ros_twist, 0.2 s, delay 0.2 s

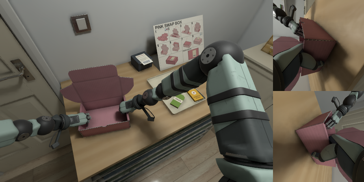R 514 -60 34, 38 3 -93, 6 100 5, 5, tips 13 26 104, 17 44 104, 4 44 105, -10 45 102. L 517 155 21, 48 -2 -88, -4 100 -5, 5, tips 9 -30 104, 17 -47 104, 4 -49 104, -11 -49 102. Base. Head -14 49. Camera 132 -18 636, 64 -16 -75, -25 -97 0

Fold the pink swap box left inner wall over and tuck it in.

right_twist: {linear: {x: 0.033, y: -0.092, z: 0.017}, angular: {x: -0.03, y: 0.00, z: 0.12}}
right_gripper: {position: 0.000}
right_thumb: {thumb_x: 0.000, thumb_y: 0.000, thumb_z: 0.000}
right_index: {index_x: 0.000, index_y: 0.000, index_z: 0.000}
right_middle: {middle_x: 0.000, middle_y: 0.000, middle_z: 0.000}
right_ring: {ring_x: -0.002, ring_y: -0.007, ring_z: -0.005}
left_twist: {linear: {x: 0.008, y: -0.086, z: 0.022}, angular: {x: -0.02, y: 0.04, z: 0.12}}
left_gripper: {position: 0.000}
left_thumb: {thumb_x: 0.000, thumb_y: 0.000, thumb_z: 0.000}
left_index: {index_x: 0.000, index_y: 0.000, index_z: 0.000}
left_middle: {middle_x: 0.000, middle_y: 0.000, middle_z: 0.000}
left_ring: {ring_x: 0.000, ring_y: 0.000, ring_z: 0.000}
cmd_vel: {linear: {x: 0.000, y: 0.000}, angular: {z: 0.00}}
head: {pan: 0.00, tilt: 0.00}
